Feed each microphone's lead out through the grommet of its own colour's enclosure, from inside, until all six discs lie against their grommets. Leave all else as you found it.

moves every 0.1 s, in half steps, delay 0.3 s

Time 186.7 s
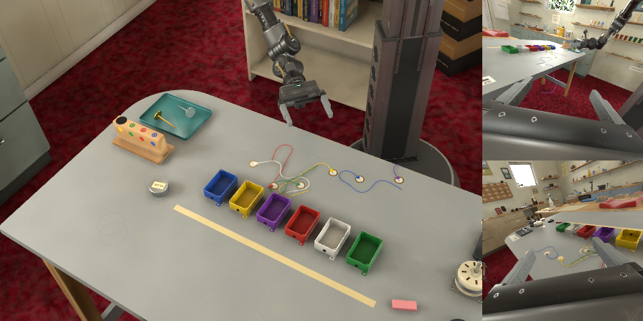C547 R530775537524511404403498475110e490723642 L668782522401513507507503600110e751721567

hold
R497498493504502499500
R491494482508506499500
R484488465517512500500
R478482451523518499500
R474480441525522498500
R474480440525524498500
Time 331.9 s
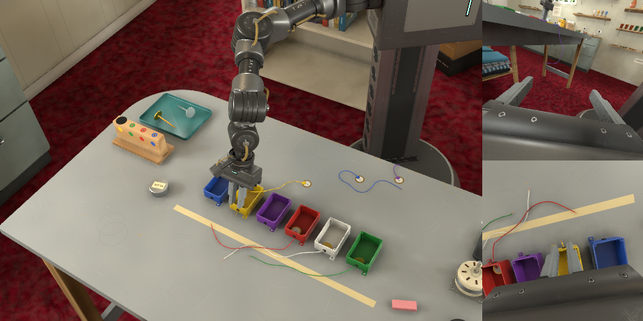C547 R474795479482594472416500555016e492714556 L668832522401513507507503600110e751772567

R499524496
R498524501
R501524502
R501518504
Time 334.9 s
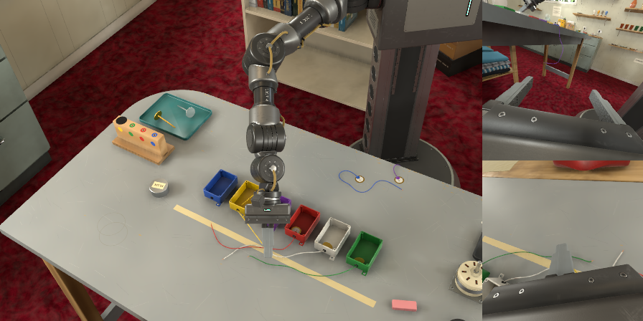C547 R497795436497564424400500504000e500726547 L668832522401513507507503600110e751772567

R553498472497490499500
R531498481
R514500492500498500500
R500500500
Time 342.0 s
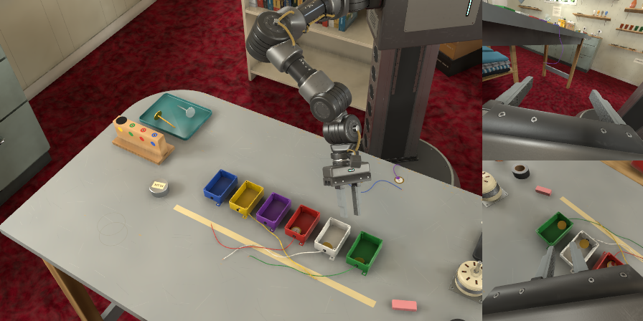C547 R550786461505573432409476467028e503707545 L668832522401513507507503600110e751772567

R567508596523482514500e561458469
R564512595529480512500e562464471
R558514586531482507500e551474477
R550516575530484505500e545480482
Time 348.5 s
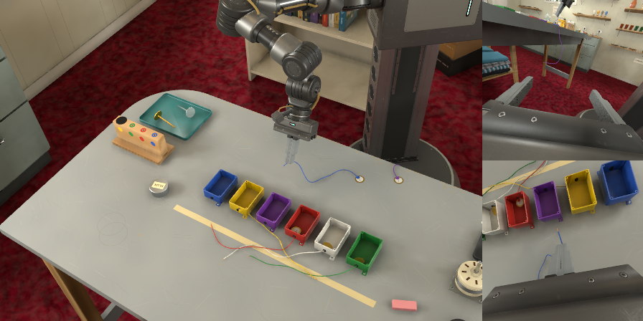C547 R510787509478588458416505554000e481706574 L668832522401513507507503600110e751772567

R392496488501504508500
R398498466500504506500
R407498447497504503500
R418498430494504502500
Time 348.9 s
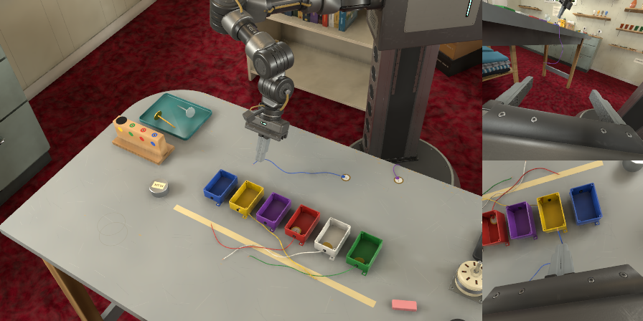C547 R489787512473588462417499556000e475713587 L668832522401513507507503600110e752772567

R425496420494504502500
R428496417493504503500e521496444
R434496421492504501500e522506442
R443500434494504500500e523504450
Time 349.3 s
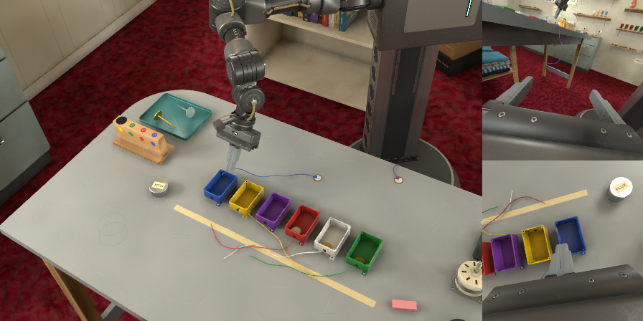C547 R469787503470587462418497558000e475714587 L668832522401513507507503600110e752772567

R458498450
R479502474499502498500
R497506497506502493500
R513512521512502491500
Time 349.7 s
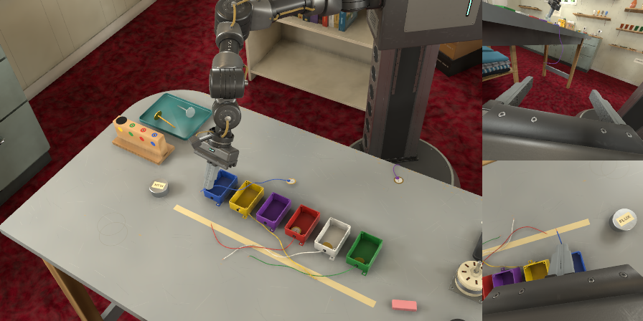C547 R455787487469586459420499560000e479714575 L668832522401513507507503600110e751772567

R525518542517500489500
R537522554523500487500
R539524560524500484500
R542524561526500483500
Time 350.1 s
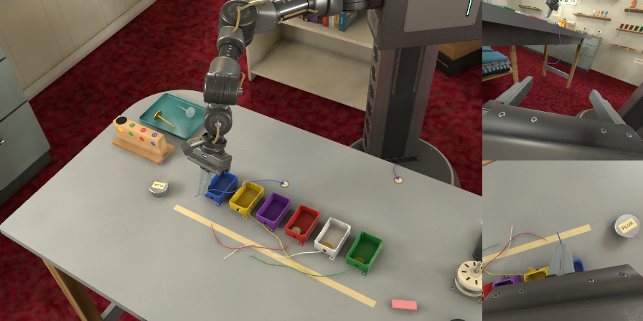C547 R453788486471588463421500561000e482713570 L668832522401513507507503600110e751772567

R539526560526502483500
R532528547523500487500
R522534532519500488500
R510536513513500490500
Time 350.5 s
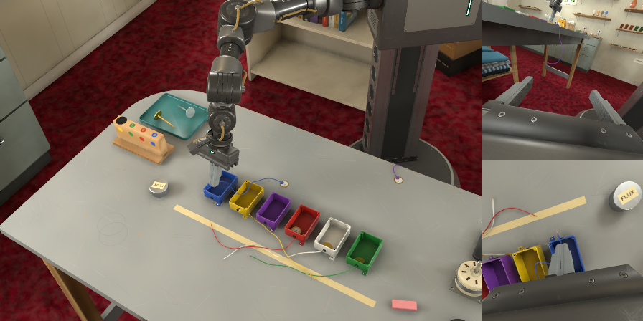C547 R460793498481596478421499561000e481713572 L668832522401513507507503600110e751772567

R500534500508500493500
R495522493505500496500
R493510492
R495502493
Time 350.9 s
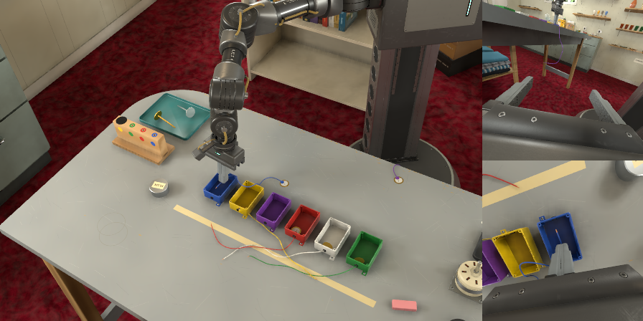C547 R465799505490599491421497561000e483715568 L668832522401513507507503600110e751772567

R499500496
hold
hold
hold
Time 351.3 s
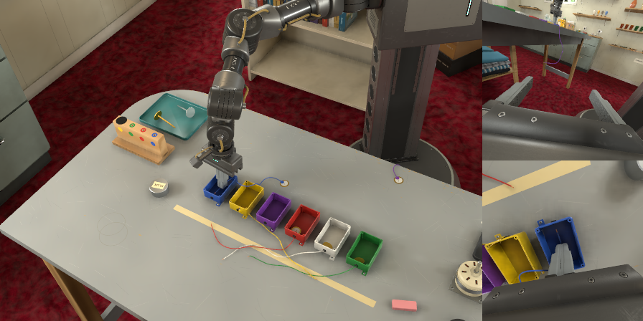C547 R464803503492599493421498561000e485716564 L668832522401513507507503600110e751772567

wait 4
R500482500
R500464500
R500460500
R501472502
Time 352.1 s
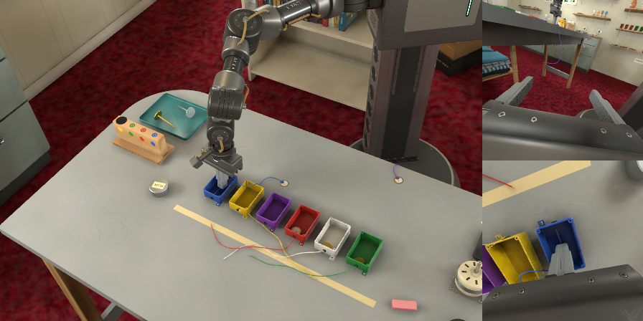C547 R464802503491599493421498561000e485716564 L668832522401513507507503600110e751772567

R500484500
hold
R500498500
hold
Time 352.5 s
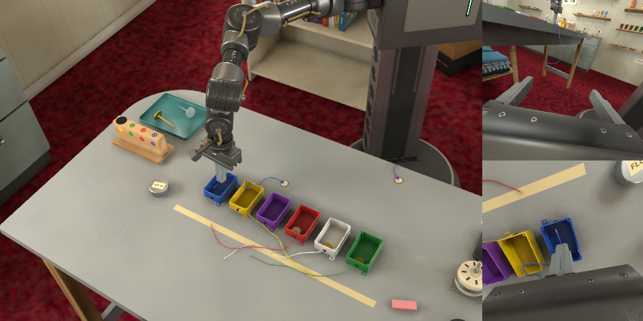C547 R464795503491599493421498561000e485713565 L668832522401513507507503600110e751772567

hold
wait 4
R501518502504500499500
R501534502507500497500
R500540500507500497500
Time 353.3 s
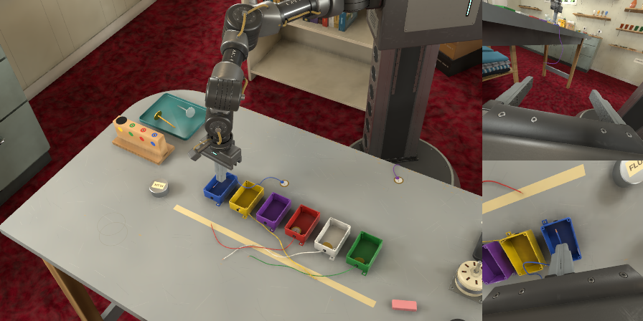C547 R464795503491599493421498561000e485713565 L668832522401513507507503600110e751772567

R499534498505500496500
R497520497
hold
R499498496
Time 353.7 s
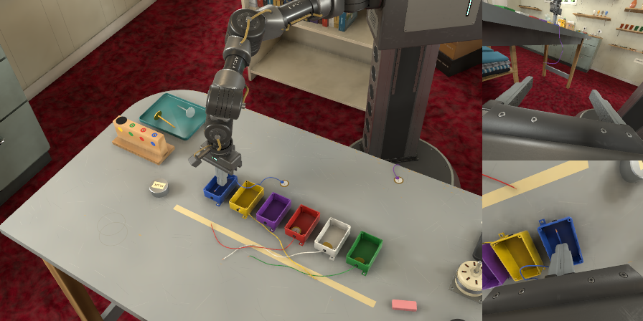C547 R464800503493600497421497561000e488716561 L668832522401513507507503600110e751772567

hold
R499500498
hold
hold
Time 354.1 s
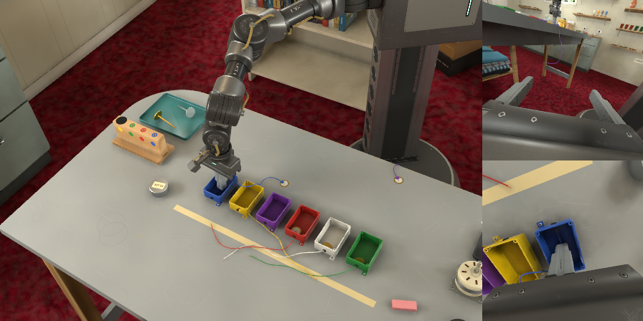C547 R463803503494600497421497561000e489717559 L668832522401513507507503600110e751772567

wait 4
R499500498
R499500496501502502500
hold
R499500496
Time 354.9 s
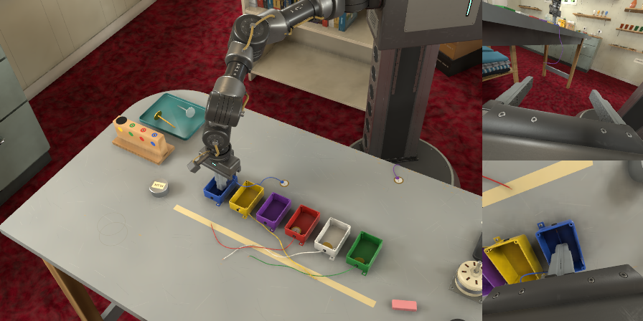C547 R463803502494600497421497561000e489717559 L668832522401513507507503600110e751772567

R497500497
hold
hold
hold
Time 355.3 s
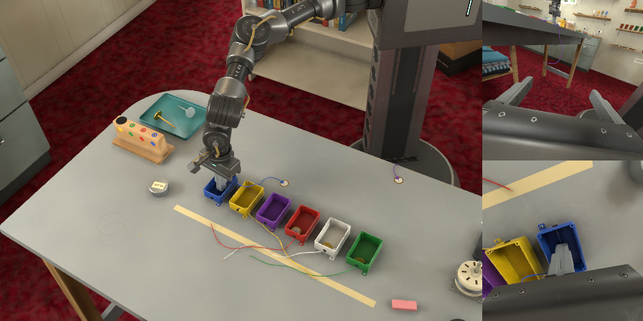C547 R463803502494600498421496561000e490718557 L668832522401513507507503600110e751772567

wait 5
R499500498499498498500
R497500497
hold
hold
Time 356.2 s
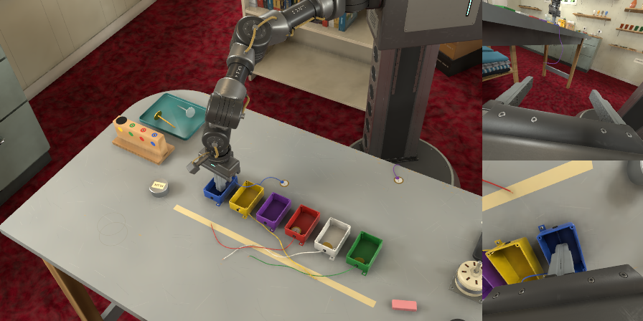C547 R463803501494600498421496561000e491718557 L668832522401513507507503600110e751772567

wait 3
R499498498
R499498496
R498498494
hold
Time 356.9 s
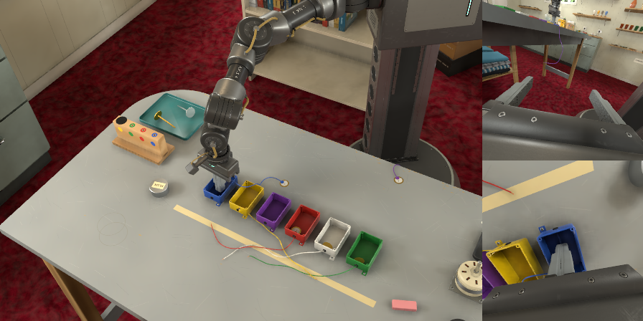C547 R462803501494600497421497561000e491718556 L668832522401513507507503600110e751772567

R499500498
hold
hold
R494498491497500503500
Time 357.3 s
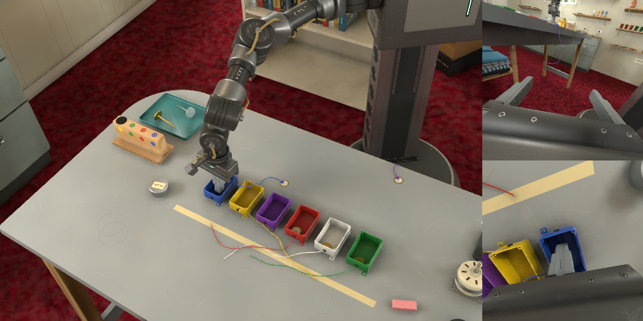C547 R462803500494600498421497561000e492718555 L668832522401513507507503600110e751772567

R489496483493502505500
R487496477491502506500
R487498479491500506520
R493500488493500505500
R497500497
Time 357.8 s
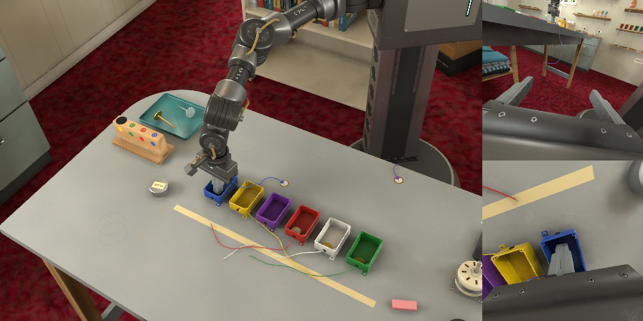C547 R461803498493600495421497561000e492718555 L668832522401513507507503600110e751772567

hold
R500496500
R502480499
R503464501
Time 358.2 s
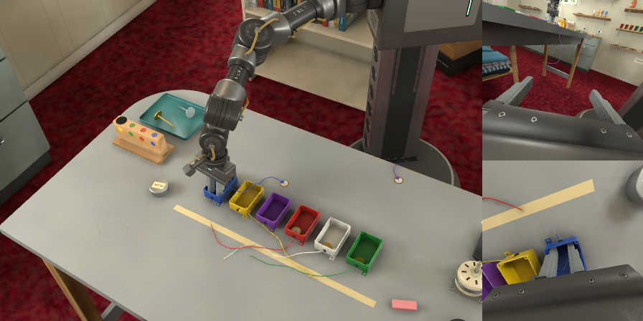C547 R459803496490599491421497562020e492718555 L668832522401513507507503600110e751772567

R501462502
R501470502
R500484500
R502492499
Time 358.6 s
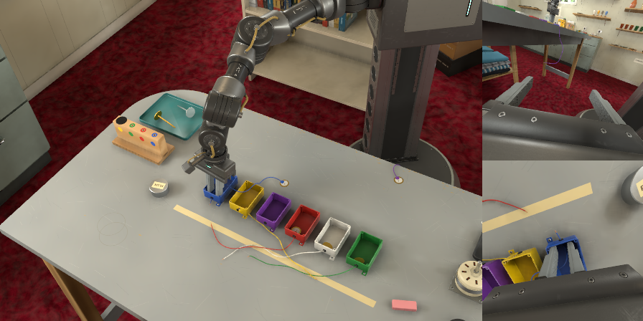C547 R459799495490599491421497562020e492716556 L668832522401513507507503600110e751772567

R500498500
hold
hold
hold
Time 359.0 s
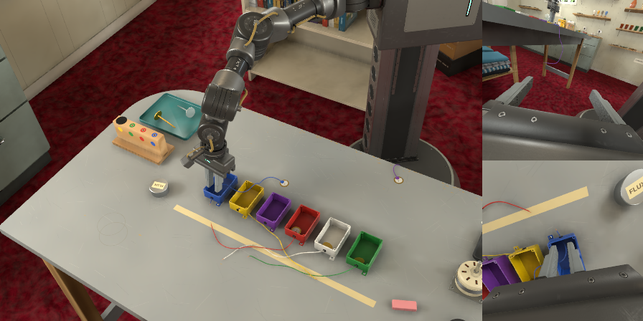C547 R459795496490599491421497562020e491714556 L668832522401513507507503600110e751772567

R496500491492496507496e482490525
R493498481483492516500
R488498477476490520500
R486496471474488521500
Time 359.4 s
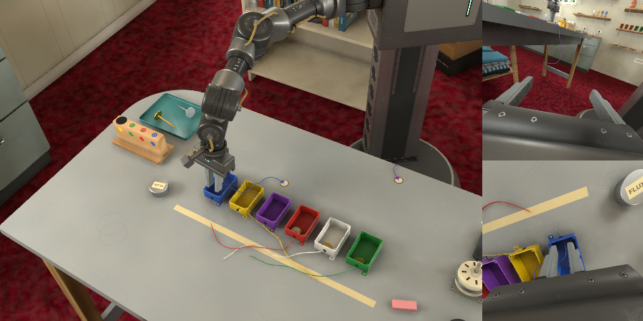C547 R459795495489599491421497562020e492714556 L668832522401513507507503600110e751772567

R488496470476490520500
R490498476480492519500
R493506483487496512500
R494516490495498504500
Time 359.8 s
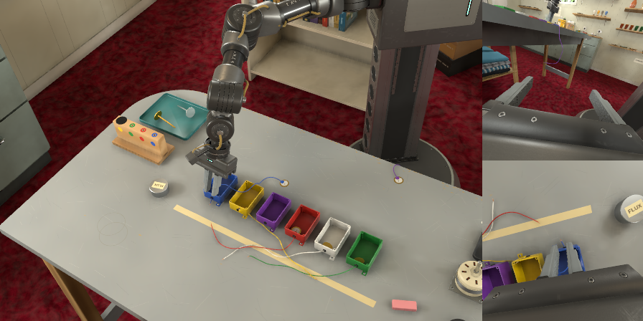C547 R457794490477594474417495556016e485713565 L668832522401513507507503600110e751772567

R493524494
R495528498
R498526501
R501524502
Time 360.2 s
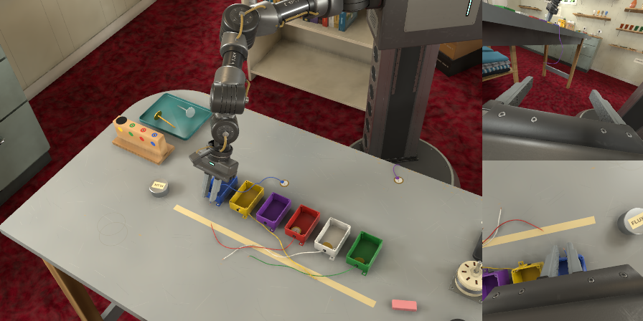C547 R455796487471590467416493554016e483715568 L668832522401513507507503600110e751772567

R501518502
R499512503
R500506500
hold
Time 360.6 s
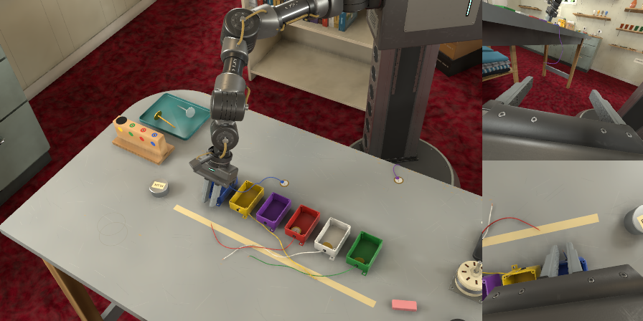C547 R455802487471590467416493554016e484718567 L668832522401513507507503600110e751772567

hold
R500500500500500500484
hold
hold
hold
